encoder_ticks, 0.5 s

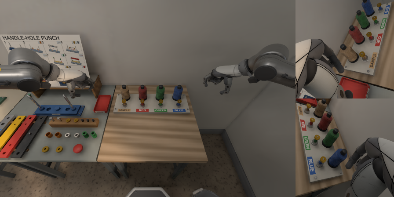R joints 39 82 -38 124 85 -53 3, 574 -324 226, 1 0 -100, 69 72 1, 40, tips 13 12 129, 16 89 129, 7 47 80, -11 43 71. L joints 85 92 -99 131 79 -30 17, 548 300 223, 0 0 -100, -71 71 0, 24, tips 15 -23 122, 17 -79 124, 7 -47 80, -11 -43 71. Torso joints 751. Base. Head 0 48. Camera 133 0 648, 67 0 -74, 0 -100 0
2489,2983,1620,3454,3012,1442,2085,40,13,12,129,16,89,129,7,47,80,-11,43,71,3016,3092,922,3537,2945,1708,2244,24,15,-23,122,17,-79,124,7,-47,80,-11,-43,71,751,0,0,2048,2047,2594

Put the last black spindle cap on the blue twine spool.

2432,3053,1644,3483,3046,1486,2071,39,13,12,127,16,89,129,7,47,80,-11,43,71,3016,3091,922,3536,2945,1707,2244,24,15,-23,122,17,-79,124,7,-47,80,-11,-43,71,751,0,0,2048,2047,2594
